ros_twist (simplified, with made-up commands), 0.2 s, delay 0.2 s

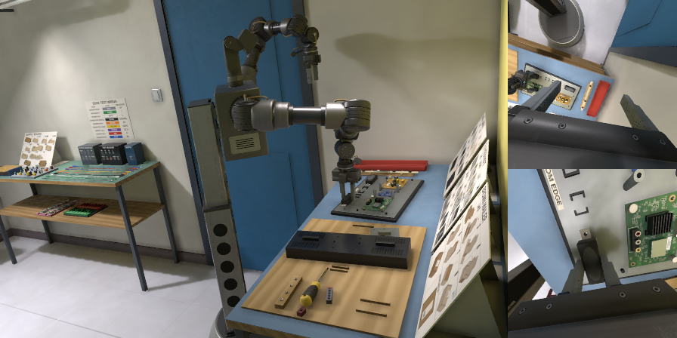R 439 -151 56, 0 0 -100, 78 -62 0, 31. L 430 290 509, 0 0 -100, 44 90 0, 110. Base. Camera 25 -1750 738, 2 95 -30, 99 -7 -15

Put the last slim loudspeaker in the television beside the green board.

right_twist: {linear: {x: 0.001, y: 0.002, z: -0.021}, angular: {x: 0.00, y: 0.00, z: 0.00}}
right_gripper: {position: 0.020}
left_twist: {linear: {x: 0.000, y: 0.000, z: 0.000}, angular: {x: 0.00, y: 0.00, z: 0.00}}
left_gripper: {position: 0.110}
cmd_vel: {linear: {x: 0.000, y: 0.000}, angular: {z: 0.00}}
